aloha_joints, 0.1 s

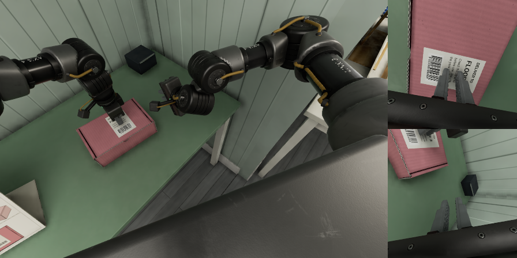R joints 79 27 -96 122 -55 -65 -127, 563 -79 209, 77 27 -57, 54 19 82, 14. L joints 88 6 -112 66 -68 5 81, 602 108 96, 2 1 -100, 94 34 2, 14. Torso joints 784. Base. Head -20 58. Camera 115 -24 685, 50 -18 -85, -35 -94 0
[1.531, 0.108, -1.956, 1.147, -1.194, 0.096, 1.416, 0.13, 1.379, 0.475, -1.677, 2.122, -0.963, -1.137, -2.217, 0.13, 0.784, 0.000, 0.000, 0.000, -0.354, 1.011]

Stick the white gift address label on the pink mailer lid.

[1.520, 0.107, -1.959, 1.140, -1.187, 0.094, 1.411, 0.13, 1.386, 0.494, -1.674, 2.126, -0.944, -1.120, -2.242, 0.13, 0.783, 0.000, 0.000, 0.000, -0.352, 1.011]
